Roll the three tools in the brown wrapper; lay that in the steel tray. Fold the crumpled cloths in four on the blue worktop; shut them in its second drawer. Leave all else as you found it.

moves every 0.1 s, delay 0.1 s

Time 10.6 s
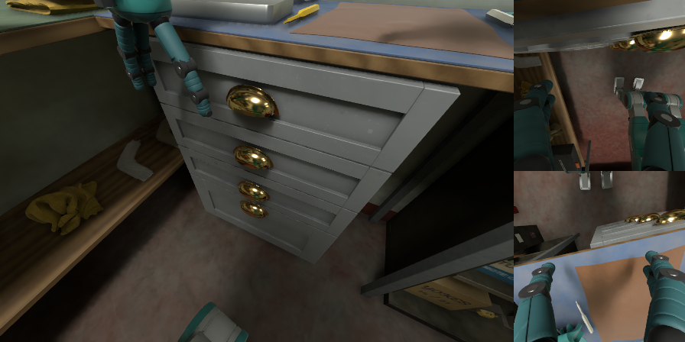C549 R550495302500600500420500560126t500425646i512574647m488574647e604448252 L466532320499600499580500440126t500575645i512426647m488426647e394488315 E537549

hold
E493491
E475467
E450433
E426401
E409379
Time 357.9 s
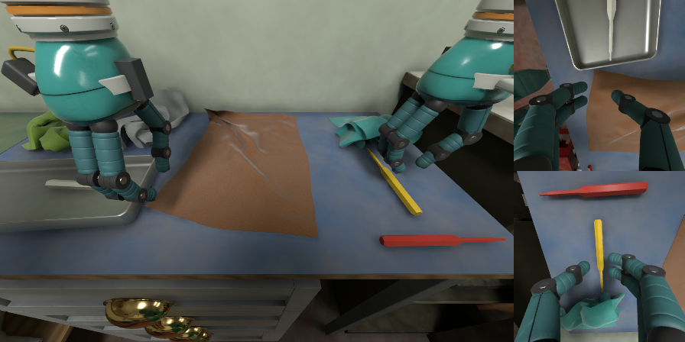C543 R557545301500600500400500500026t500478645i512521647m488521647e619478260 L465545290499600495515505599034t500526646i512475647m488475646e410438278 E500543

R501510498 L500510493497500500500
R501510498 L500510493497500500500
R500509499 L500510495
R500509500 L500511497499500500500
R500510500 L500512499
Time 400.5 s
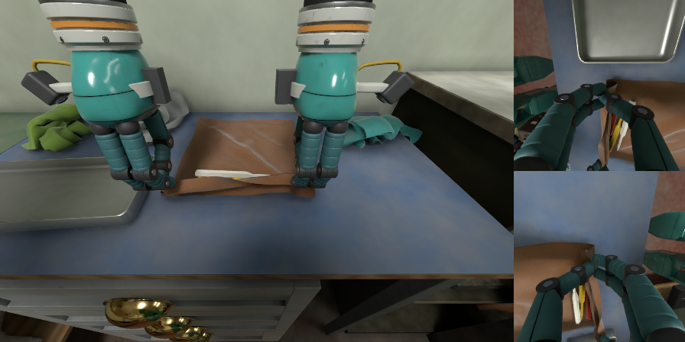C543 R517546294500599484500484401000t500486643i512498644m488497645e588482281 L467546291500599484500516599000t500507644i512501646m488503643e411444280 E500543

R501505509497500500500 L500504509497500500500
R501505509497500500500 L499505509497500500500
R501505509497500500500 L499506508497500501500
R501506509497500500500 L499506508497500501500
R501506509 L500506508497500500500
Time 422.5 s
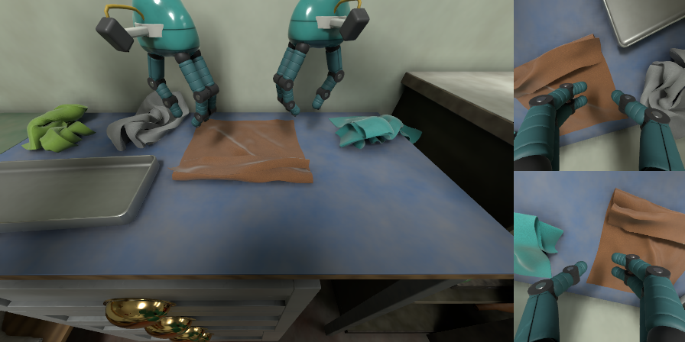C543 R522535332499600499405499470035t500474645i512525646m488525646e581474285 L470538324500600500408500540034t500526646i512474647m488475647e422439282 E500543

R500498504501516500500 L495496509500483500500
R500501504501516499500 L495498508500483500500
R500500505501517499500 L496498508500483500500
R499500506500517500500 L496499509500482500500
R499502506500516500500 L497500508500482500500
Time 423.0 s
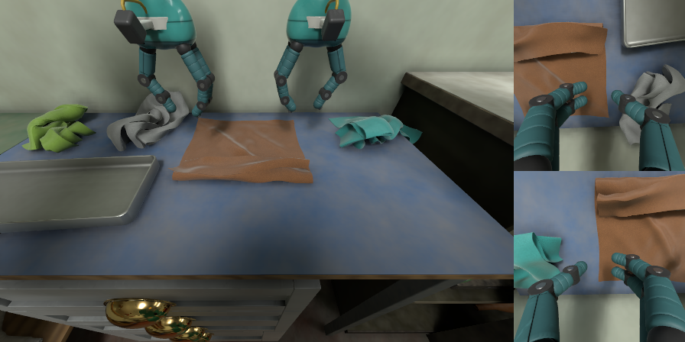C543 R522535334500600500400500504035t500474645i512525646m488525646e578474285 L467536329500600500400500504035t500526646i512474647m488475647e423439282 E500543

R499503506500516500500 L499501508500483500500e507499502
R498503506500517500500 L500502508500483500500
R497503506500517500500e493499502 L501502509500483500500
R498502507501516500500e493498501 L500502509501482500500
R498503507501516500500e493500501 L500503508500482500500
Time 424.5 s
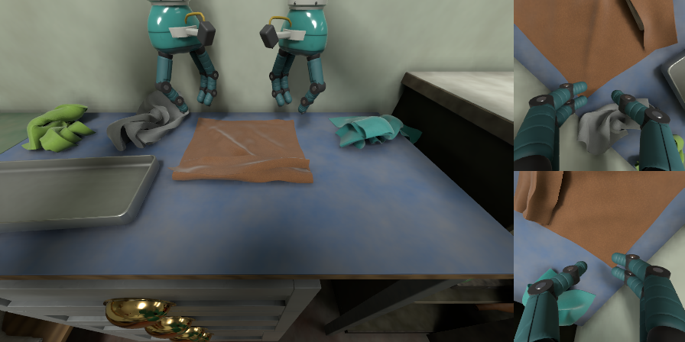C543 R519540345500600500445500583035t500474645i512525646m488525646e566477287 L468540342500600500442500419035t500526646i512474647m488475647e433447286 E500543

R498502507500517500500 L501503509501483500500
R498503506501517500500 L501503508501483499500
R498503507501516500500 L501503508500482499500
R498503507500516500500 L501503508500482500500
R497503507500517500500 L501502508500483500500e503512502
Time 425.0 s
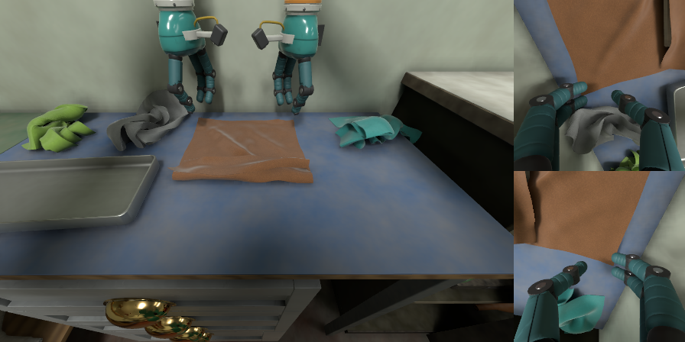C543 R518542348500600500470500595035t500474645i512525646m488525646e561478287 L468542346500600500469500405035t500526646i512474647m488475647e436450287 E500543

R498503507501517500500 L500502508500483500500
R498503506501516500500 L500503508500483500500
R498502505500512500500 L501503506500486500500
R499502504500509500500 L500502504500491500500
L500500502501496500500
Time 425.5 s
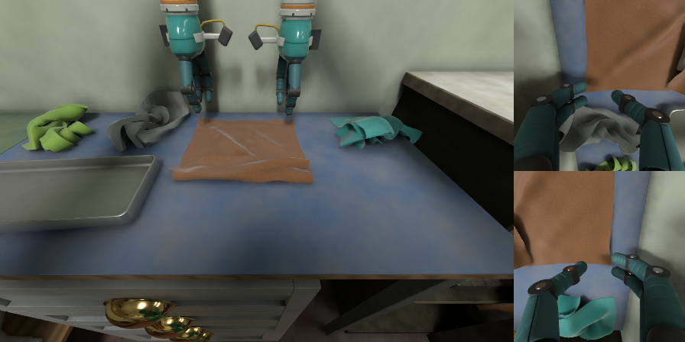C543 R517543352500600500497500600035t500474645i512525646m488525646e555478287 L468543350500600500497500400035t500526646i512474647m488475647e439456288 E500543

L500500501
R500500500500500500500
hold
R500500500
hold
R500502500 L500502501
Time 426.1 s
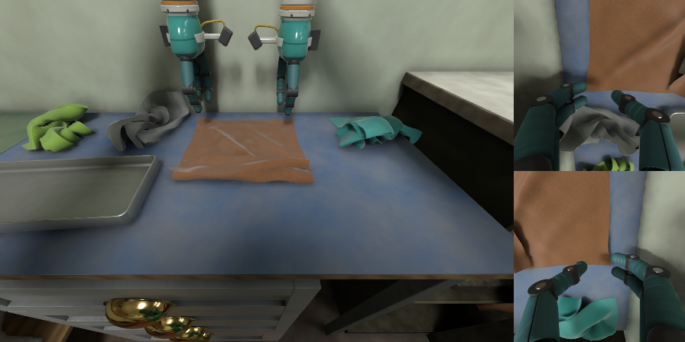C543 R517543352500600500500500600035t500474645i512525646m488525646e553478287 L468543351500600501499501400035t500526646i512474647m488475647e439456288 E500543

R500505500 L500505501
R500509500 L500510502
R501511501501500500500 L500512503
R501512501 L501513503
R501512501 L501513503501500500500
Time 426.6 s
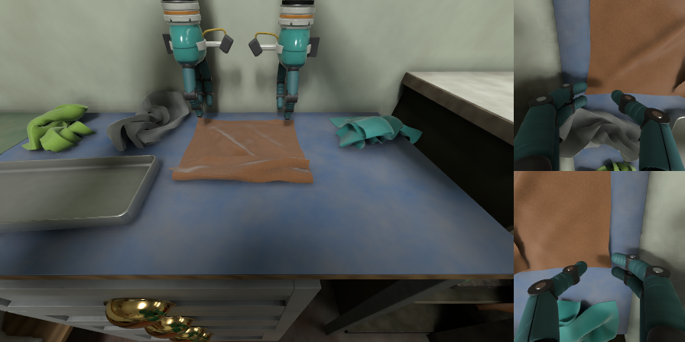C543 R517547352500600501500499600035t500474645i512525646m488525646e553480286 L468547351500600500499500400035t500526646i512474647m488475647e440460288 E500543

R500512501 L500514502
R500512501501500500500 L500513503
R500510501 L500510503501500500500
R501507501 L500507502
hold
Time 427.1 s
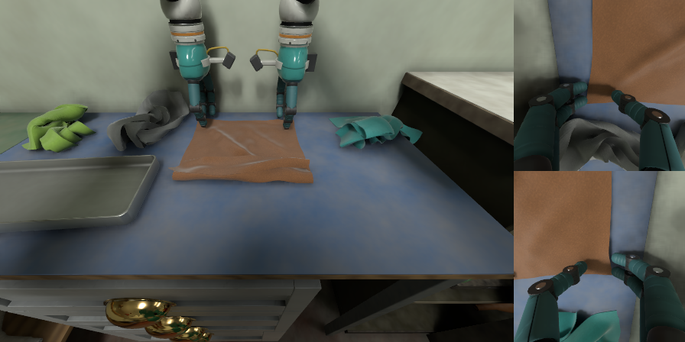C543 R518553353500600502500498600035t500474645i512525646m488525646e550483285 L469554353500600502499502400035t500526646i512474647m488475647e442466288 E500543

hold
hold
hold
R500501500 L500502500
L500503500
hold
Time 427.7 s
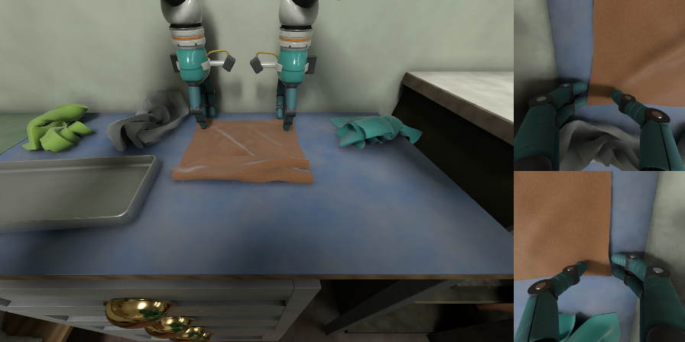C543 R518554353500600502500498600035t500474645i512525646m488525646e550483285 L469555353500600502499502400035t500526646i512474647m488475647e443467288 E500543

R500501500
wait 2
R500501499t500504500i500496500m500495500 Lt500495500i500506500m500505500
L500501499
R500501499t500504500i500496500m500495500 L500501499t500494500i500506500m500506500
Rt500504500i500496500m500495500 L500501499t500494500i500506500m500506500
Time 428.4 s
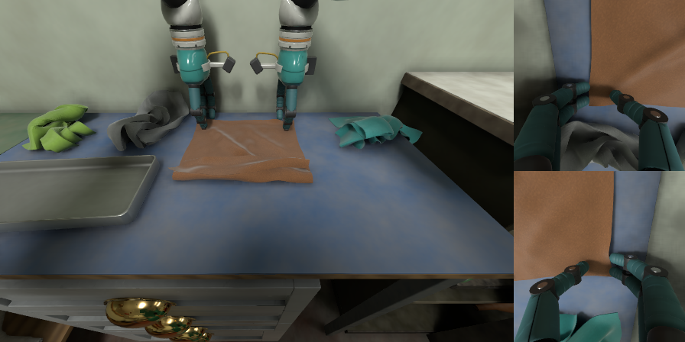C543 R518554352500600502500498600028t500477645i512522646m488521646e551483286 L469555352500600502499502400027t500523646i512480647m488479647e442467288 E500543

R500501500t500504500i500496500m500495500 Lt500494500i500506500m500506500
R500501499t500504500i500496500m500495500 L500501500t500494500i500506500m500506500
Rt500504500i500496500m500495500 L500502500t500493499i500506499m500506499
R500502500t500504500i500496500m500495500 L500502500t500493499i500506499m500506499
R500502500t500505500i500496500m500495500 L500502500t500493499i500506500m500506500
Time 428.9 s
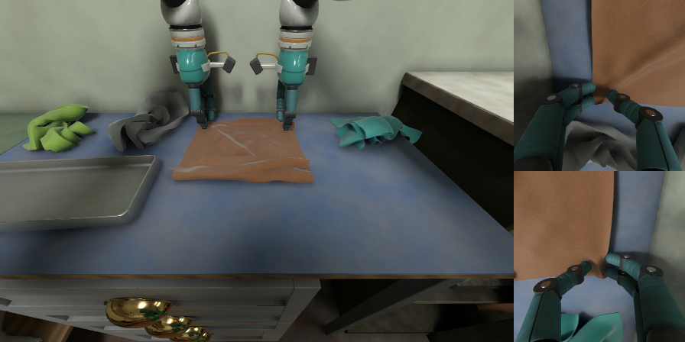C543 R518554351500600502500498600019t500480645i512517646m488515647e553484286 L469555352500600501499501400015t500519646i512487647m488486647e441466288 E500543

R500502500t500505500i500496500m500495500e504498501 L500502500t500493499m500505500
R500502500t500505500i500496500m500495500 L500502500t500493499i500505500m500505500
R500502500t500506500i500496500m500495500 L499502500i500506499m500506499
R500503500t500506499i500495500m500495500 L499502500t500494500i500506500m500506500e500495500
R500503500t500507499i500495500m500495500 Lt500494499i500505500m500506499
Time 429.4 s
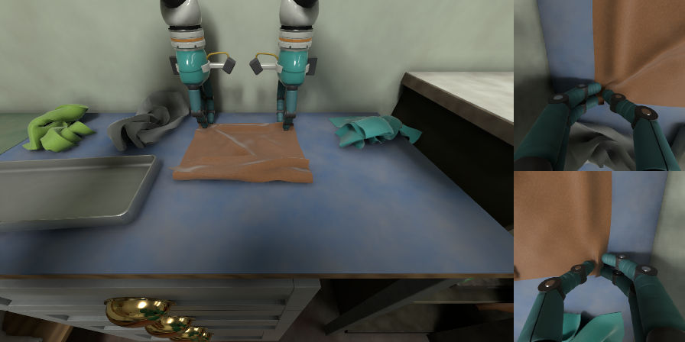C543 R518553350500600501500499600008t500484646i512511646m488508647e554483286 L469555351500600502499502400002t500513646i512495646m488492647e441465289 E500543

Rt500507499i500495500m500495500 L500502501t500493499i500504500m500507499
Ri500495500m500495500 Lt500493499m500507499
Rt500506500i500495500 Lt500493499
Rt500507499i500495500 Lt500494497i500504498m500505497
Rt500508499i500494500m500497499 Lt500485493i500511495m500512494
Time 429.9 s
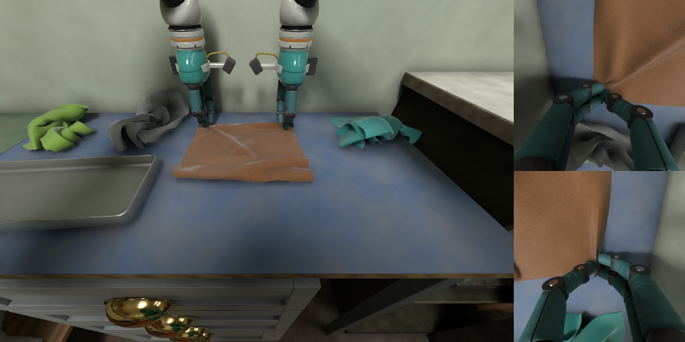C543 R517553350500600501500499600000t500488647i512505647m488503648e555483286 L469555351500600502499502400000t500508647i512499647m488496648e441464289 E500543

Rt500509499 Lt500478487i500517491m500518490
Rt500505498i500498499 Lt500476486i500518490m500520490
Rt500513494i500492496m500491496 Lt500480488m500516492
Rt500521489i500485492m500485492
Rt500529484i500480489m500479489
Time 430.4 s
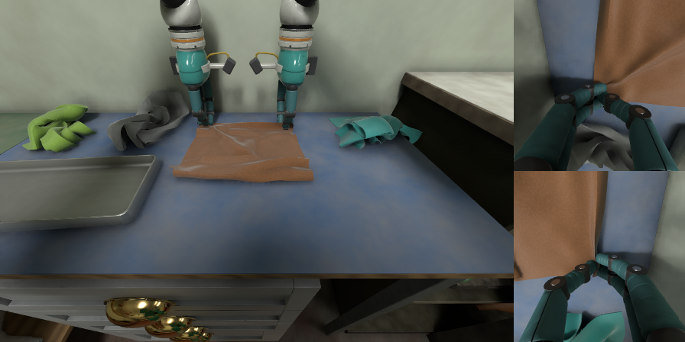C543 R517553350500600501500499600000t500489647i512503647m488502647e555483286 L469555351500600502499502400000t500504645i512502646m488502645e441464289 E500543

Rm500480489
hold
Rt500527485
hold
hold
hold
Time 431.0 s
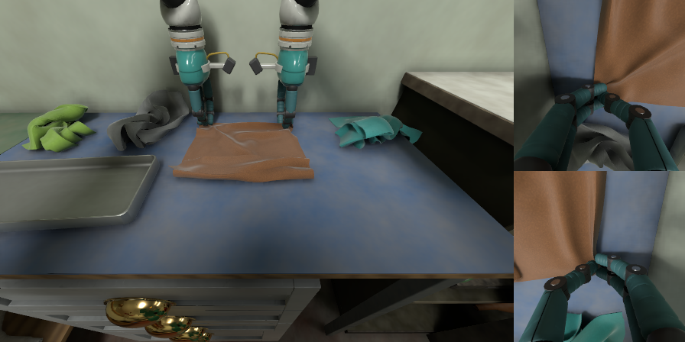C543 R517553350500600501500499600000t500490647i512502647m488501647e555483286 L469555351500600502499502400000t500504645i512502645m488502645e441464289 E500543

hold
R501502501 L499500500
R501500501 L499498499
R501496500 L500494499
R501492498 L500491498
R500491497 L500490497
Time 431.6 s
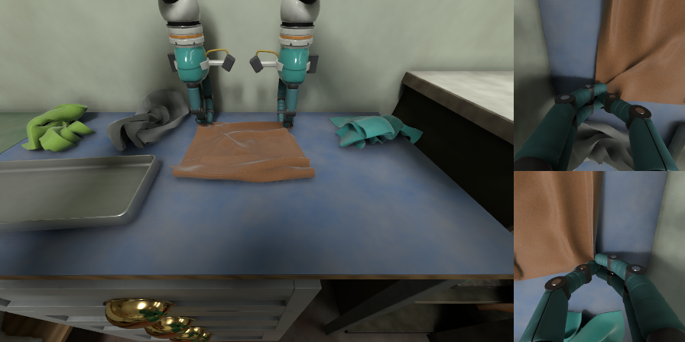C543 R518552350500600502500498600000t500491646i512502647m488501647e557483286 L469553350500600502499502400000t500504645i512502645m488502645e440462288 E500543

R500492496 L500492496
R500493496 L500493495
R500493496 L500492495m500514491
R500494496 L500494496
R500496497 L500497497
